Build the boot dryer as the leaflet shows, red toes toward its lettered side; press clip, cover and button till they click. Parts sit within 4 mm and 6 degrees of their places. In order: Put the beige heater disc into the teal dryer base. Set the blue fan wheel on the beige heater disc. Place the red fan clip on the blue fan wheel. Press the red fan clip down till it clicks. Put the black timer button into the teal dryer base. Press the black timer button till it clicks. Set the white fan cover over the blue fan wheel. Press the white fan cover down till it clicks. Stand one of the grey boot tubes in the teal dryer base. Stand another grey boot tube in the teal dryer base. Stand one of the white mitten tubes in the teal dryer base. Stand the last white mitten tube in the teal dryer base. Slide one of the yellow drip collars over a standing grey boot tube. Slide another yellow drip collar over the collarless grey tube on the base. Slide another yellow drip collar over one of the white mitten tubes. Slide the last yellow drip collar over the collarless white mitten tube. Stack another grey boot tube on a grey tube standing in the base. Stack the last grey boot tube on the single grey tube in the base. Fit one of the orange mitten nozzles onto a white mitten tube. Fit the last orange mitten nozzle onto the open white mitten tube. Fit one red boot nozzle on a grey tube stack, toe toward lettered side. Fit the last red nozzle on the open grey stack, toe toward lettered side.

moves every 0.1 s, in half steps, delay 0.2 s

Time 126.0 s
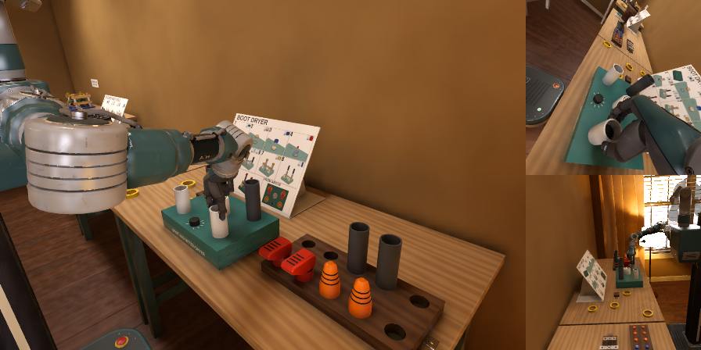C522 R468591423502600498454503589034t515519624i524569625m507568625r490543555l478542550e448524332

Rt501516497i499493499m499491497
R497500501t500505499i500498499m500497499
Rt500499500i500501500m500501500
Rt500499500i500501500
Rt500499500i500502500m500502500
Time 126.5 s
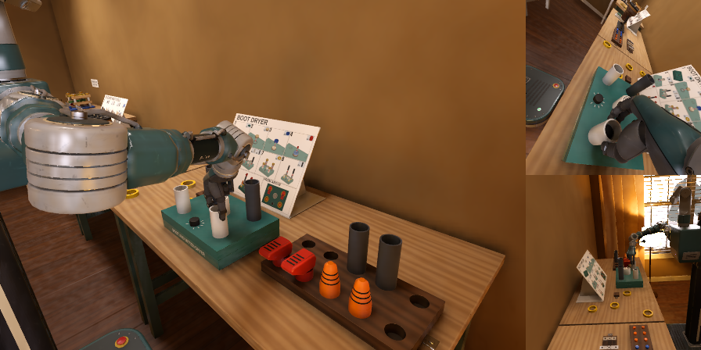C522 R468591423502600498454503589037t515518624i524570625m506569625r490543555l478542550e448524333

R498482499t500498500i500502500m500502500
R497462501t500495500i500507500m500507500r500499501l500499501
R495438503t500491500i500511500m500513500r500499502
R489426509t500487500i500515500m500516500r500498506l501498505
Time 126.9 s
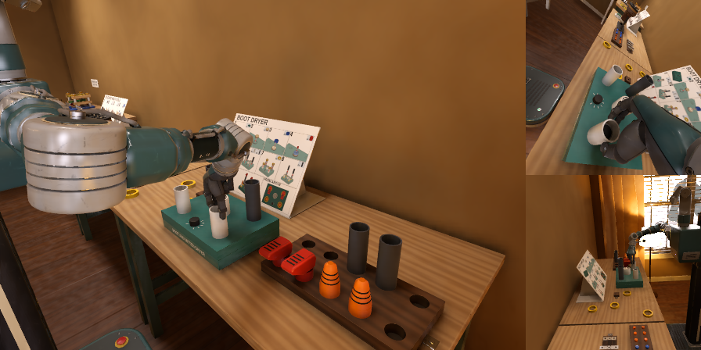C522 R468589423502600498454503589041t515516624i524573626m506571626r490543555l478542551e448524332

R470436535497496501500t500491500m500512500r500499504l501499504
R448458563496494505500t500496500r500499506l501499506
R437482579496494507500r500499505
R434500582496494507500r500498503l500499503
